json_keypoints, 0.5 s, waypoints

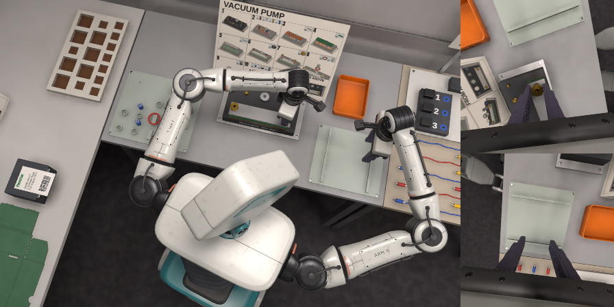R 489 -277 982, 0 0 -100, 98 22 0, 56. L 492 1 941, 0 0 -100, -100 -5 0, 27. Base. Camera -69 -76 2267, 26 14 -96, 45 -89 -1
{"right": {"points": [489.9, -277.1, 1102.5, 452.2, -285.4, 982.6, 526.7, -268.5, 982.3]}, "left": {"points": [491.4, 1.1, 1060.9, 468.3, -0.4, 940.9, 515.1, 1.7, 941.0]}, "base": [0.0, 0.0, 0.000]}

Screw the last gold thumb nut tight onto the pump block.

{"right": {"points": [489.9, -277.3, 1102.4, 452.3, -285.5, 982.5, 526.7, -268.5, 982.3]}, "left": {"points": [492.5, 1.1, 1060.8, 487.0, 9.3, 940.8, 497.0, -8.1, 940.9]}}
